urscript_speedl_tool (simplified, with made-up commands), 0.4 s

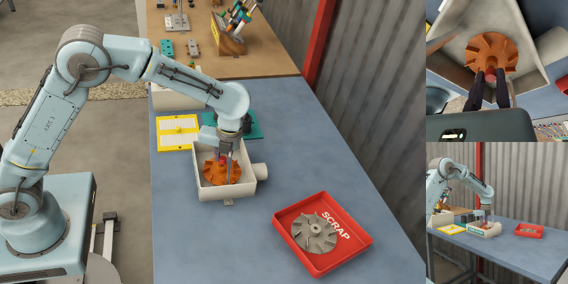R 58 650 636, 0 100 0, 96 0 -27, 21. Base. Camera 715, 2 68 73, 100 -3 0

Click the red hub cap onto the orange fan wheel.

speedl(in_tool([-0.001, -0.001, 0.036, 0.00, 0.00, 0.00]), a=5)
rq_move(255)
set_base([0.000, 0.000, 0.000])
